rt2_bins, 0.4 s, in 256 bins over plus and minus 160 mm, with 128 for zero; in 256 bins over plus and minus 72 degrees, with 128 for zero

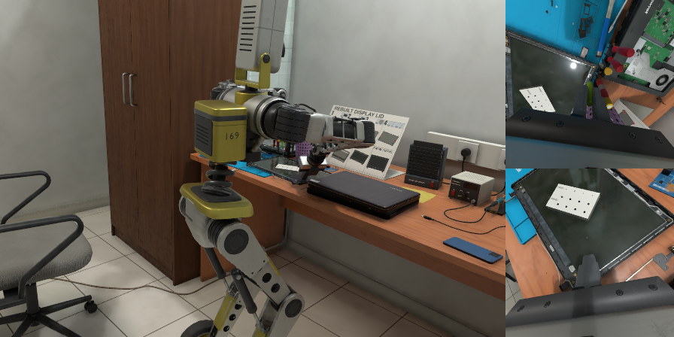R 427 200 772, 12 63 -77, 98 -21 -1, 0. L 508 507 869, 14 -3 -99, 92 38 12, 10. Base. Camera -632 -1185 1320, 48 83 -29, 87 -49 4

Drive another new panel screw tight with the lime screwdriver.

0 128 128 128 128 128 128 255 128 128 128 117 136 219 255 128 128 128
